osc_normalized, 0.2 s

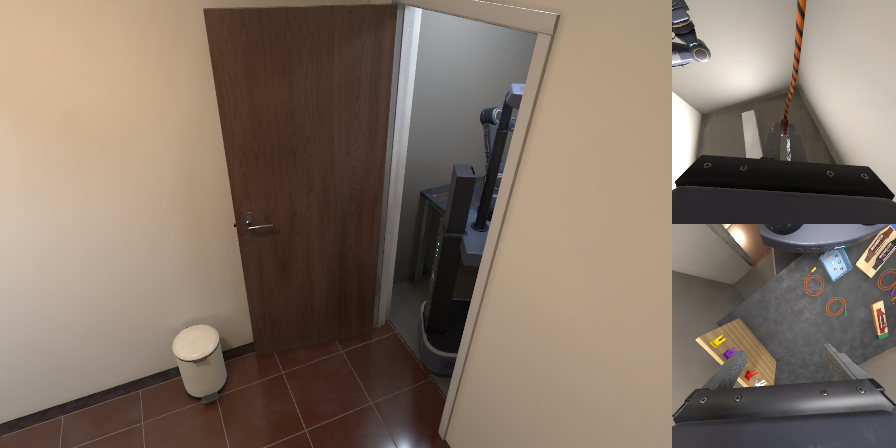R 411 -170 1312, 0 0 -100, 0 100 0, 110. L 366 331 1467, 56 -57 60, 64 76 13, 8. Base. Camera -590 -1883 2210, -8 83 -56, 99 10 1

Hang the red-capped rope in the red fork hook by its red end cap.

[0.002, -0.001, -0.001, 0.000, 0.000, 0.000, -1.00, 0.170, -0.312, -0.054, 0.052, 0.019, -0.193, 1.00, 0.000, 0.000, 0.000]
